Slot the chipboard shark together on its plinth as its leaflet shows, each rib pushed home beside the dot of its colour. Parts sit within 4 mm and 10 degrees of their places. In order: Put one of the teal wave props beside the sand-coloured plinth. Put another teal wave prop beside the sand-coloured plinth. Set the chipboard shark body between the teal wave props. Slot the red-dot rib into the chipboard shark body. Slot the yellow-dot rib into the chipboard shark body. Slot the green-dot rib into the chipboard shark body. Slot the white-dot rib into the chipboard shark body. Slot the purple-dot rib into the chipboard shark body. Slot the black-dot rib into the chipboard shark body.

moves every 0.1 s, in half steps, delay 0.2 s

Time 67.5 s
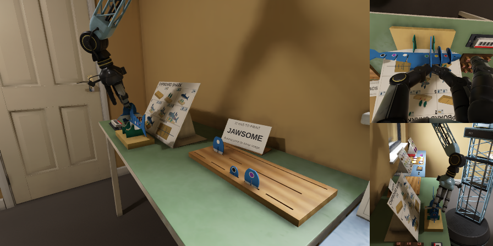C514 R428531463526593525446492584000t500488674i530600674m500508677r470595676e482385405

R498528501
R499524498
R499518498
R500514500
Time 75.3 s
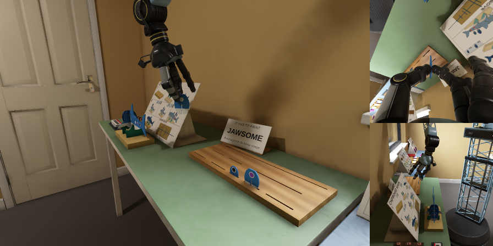C514 R488517413528596500527492596000t500489675i530595676m500509677r470600674e521368351

R393512566501446502500e456520582
R399512570501448502500e455520579
R405512575501452502500e452518576
R412510576503456501500e447516573
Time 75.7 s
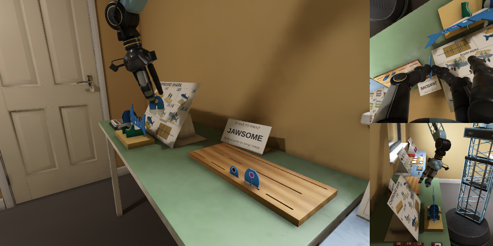C514 R464520425526596511487492599000t500489675i530595676m500509677r470595676e513371369

R424508570502464499500e452514563
R438506559502470499500e460514550
R456504545501478502500e473510532
R471504533501486502500e484508520
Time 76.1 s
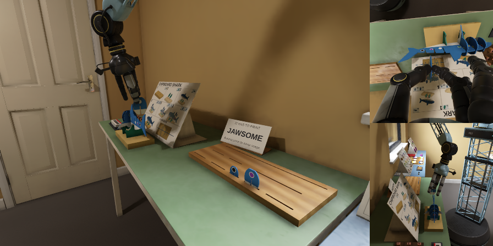C514 R445522441521596518457492590000t500489675i530595676m500509677r470595676e502375385

R485502518
hold
hold
R501498497
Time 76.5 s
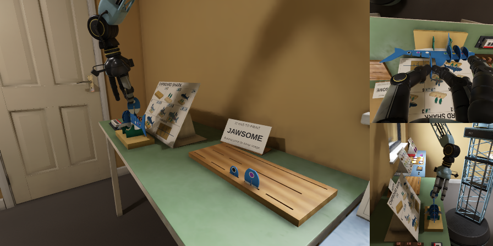C514 R438523448518596521447492584000t500489675i530595676m500509677r470595676e497377390

R502498499502498499500
R500500500
R500502500500500500500
R500506500
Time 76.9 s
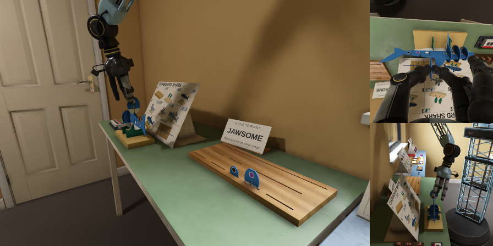C514 R438523448518596521446492584000t500489675i530595676m500509677r470595676e497376390

R500512500
R498516501
R498522501
R500528500
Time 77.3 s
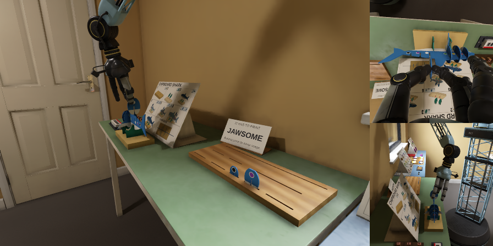C514 R438524448518596521446492584000t500489675i530595676m500509677r470595676e497377391

R499532498e505530503
R499530498
R500526500
R500520500
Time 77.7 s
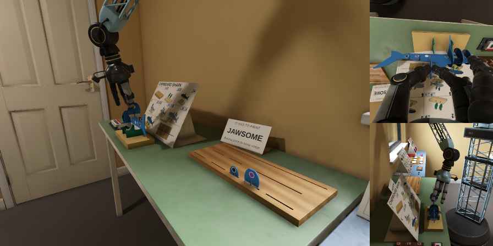C514 R438530448518596521446492584000t500489675i530595676m500509677r470595676e497382392

R500520500
R500522500
R500524500e503524501
R500524500e501528502
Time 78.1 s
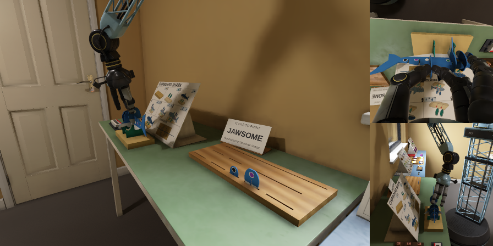C514 R438535448518596521446492584000t500489675i530595676m500509677r470595676e496386393

R499522498
R499516498
R500510500
R500504500
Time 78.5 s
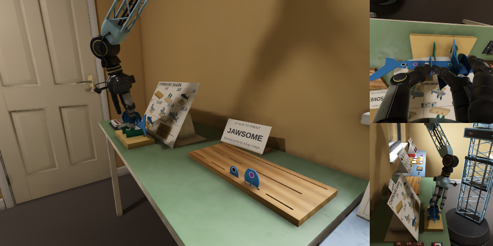C514 R438540448518596521446492584000t500489675i530595676m500509677r470595676e496391394

hold
hold
hold
R500504500t500510496m500483493
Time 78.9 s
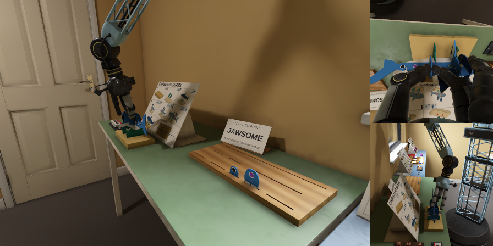C514 R438541448518596522446491584000t500489675i530595676m500509677r470596676e496392394

R500506500t500501500m500499500
Rt500499500m500501500
Rr500499500
Rt500499499
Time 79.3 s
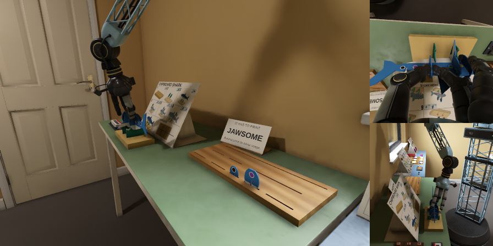C514 R438541448518596522446491584000t500488675i530595676m500510678r470597675e496392394

Rt500499499m500500499
R500500500t500495500i500502499m500504499r500500501
R500494500t500489500i500515492m500510499r500512494
R499478498t500490501i500520489m500510500r500516491
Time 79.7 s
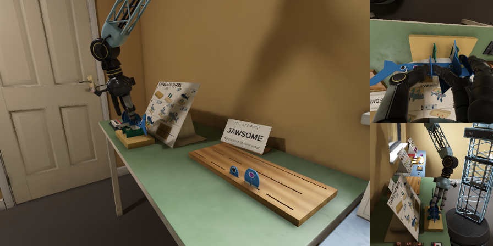C514 R438541448518596522446491584003t500486675i530595676m500512678r470598675e496392394

R501464491t500494501i500520488m500506501r500518489e504472492
R507470464i500515489r500516488e518474479
R515484432i500510492r500511491e531484466
R522500402i500507494e543498454
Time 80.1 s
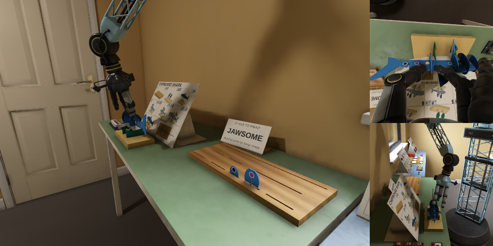C514 R438536447518596522446491584020t500477675i530616665m500521678r470616665e497389393

R524510384r500503497e548508448
R523514374e550516443
R525514373r500501499e549520439
R527514373e553520431
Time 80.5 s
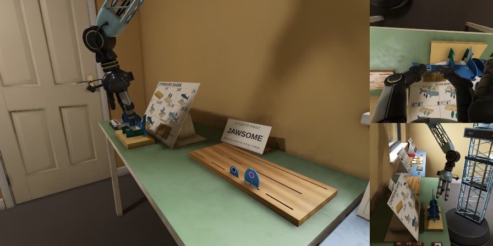C514 R442537425518596522446491584021t500477676i530624658m500521678r470624658e505388384

R531516373500502500500e551526426
R539516379499514498500e551528421
R552516385497530497500e550536411
R568518397497544497500e549532401
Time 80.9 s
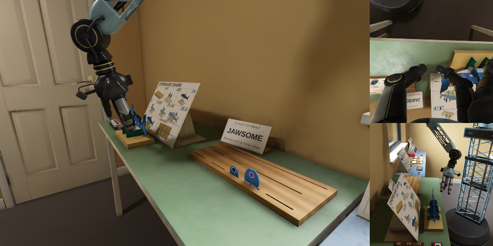C514 R449540398518596522447491585021t500477676i530624657m500521678r470624657e516392369

R582518407497552497500e546520393
R595518419497556497500e539508392
R602516434496558495500e534498395
R606516445496560495500e524492409
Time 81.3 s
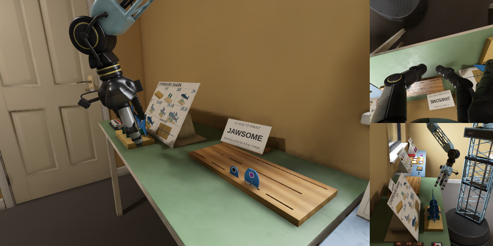C514 R465543377526596513478493597021t500477676i530624657m500521678r470624657e527398348

R607516453495560497500e517488418
R612516462495558497500e513484426
R614514470495558497500e509486434
R616512475495558497500e507486441
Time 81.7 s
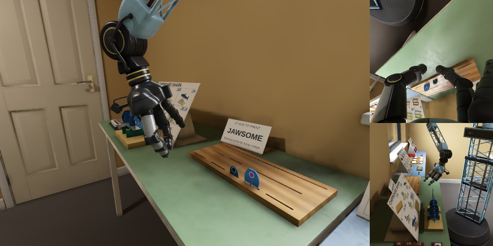C514 R487547365530595498521496598021t500477676i530624657m500521678r470624657e533397327

R620514480496558499500e504490450
R623514484497558499500e503492459
R622512486497554499500e502498468
R608510489497544499500e501508472
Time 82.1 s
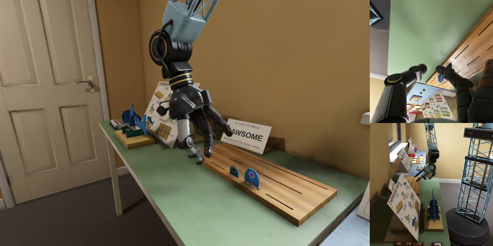C514 R513550360527595482560498580021t500477676i530624657m500521678r470624657e535394314

R590508493497534499500e501512478
R566506495497524499500
R547504495499516498500
R523504499500508500500
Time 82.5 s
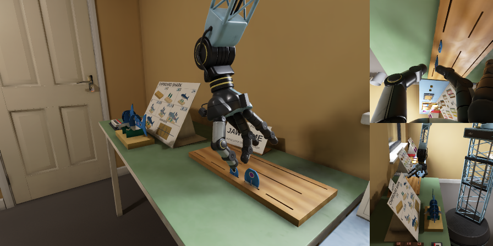C514 R534552358520594473582499557021t500477676i530624657m500521678r470624657e535395308

hold
hold
hold
R499514498t500503500m500497500
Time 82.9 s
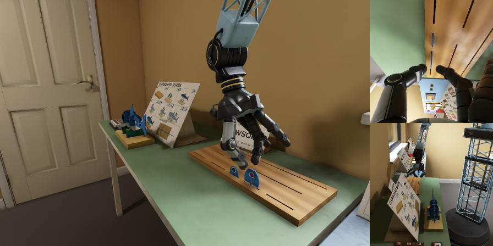C514 R539553357518594471585500553021t500477676i530624657m500521678r470624657e535396307

R499526498t500505500m500495500
R500530500m500495500
R500524500499500498500t500505500m500495500e501524504
R500514500t500505500m500495500
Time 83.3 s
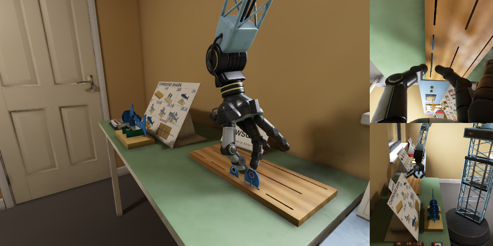C514 R538556357518594471585500553015t500480676i530624657m500518678r470624657e535398308

R500506500t500505500m500495500
Rt500505500m500495500
Rt500505500m500495500
Rt500505500m500495500
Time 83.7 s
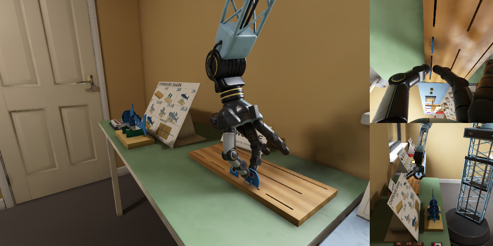C514 R539559357519594471585499553003t500485676i530624657m500512678r470624657e535402308

Rt500503498m500493497r500499501
Rt500511494i500495504m500481490r500495504
Rt500518490i500493506m500470482r500493506
R499494498504498494500t500520490i500492506m500469482r500492506
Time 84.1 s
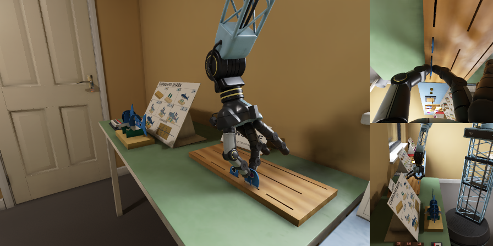C514 R539559357519594471585499553000t500488676i530624657m500510679r470624657e535402308

R497488499507496489500t500520490i500492506r500492506
R496472499506496492500i500492506r500492506
R491460505503496497500i500492505r500492505
R474456524500488500500i500492505r500492505e499464509
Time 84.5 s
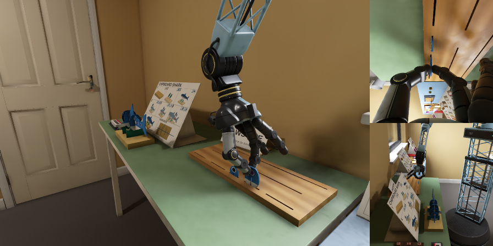C514 R538557357523594474584494554000t500489675i530614665m500509677r470615665e535400307

R451460542500480500500i500492505r500492505e498470530
R430462562499472498500i500492505r500492505e495478554
R417464573499466498500i500492505r500492504e493478568
R411464579498462501500i500494503r500491504e491482573
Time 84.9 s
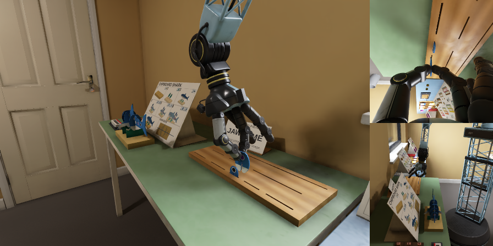C514 R531548363527594478577492563000t500489675i530605671m500509677r470605671e535393309

R409464580498460501500e487482580
R409466580500458500500e484480584
R409464580500456500500i500497501e480478585
R409464580500456500500e476484584
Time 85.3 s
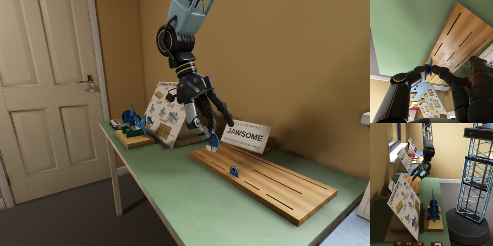C514 R512541380533594486556493582000t500489675i530597675m500509677r470596675e533389325

R411464579500456500500e471484584
R410464577500454500500e469480582
R411464579500454500500e466478581
R411466579500454500500e461478583
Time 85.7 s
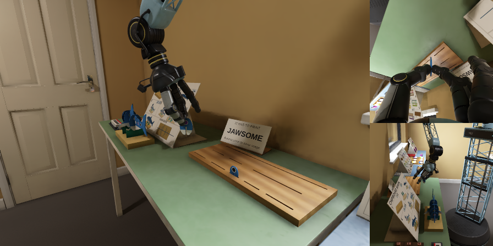C514 R493533397536593498527492596000t500489675i530595676m500509677r470595676e528385343

R411466579500454500500e461476577
R409462580501456502500e455474574
R411464579501458502500e454474570
R411464579502458499500e452476569
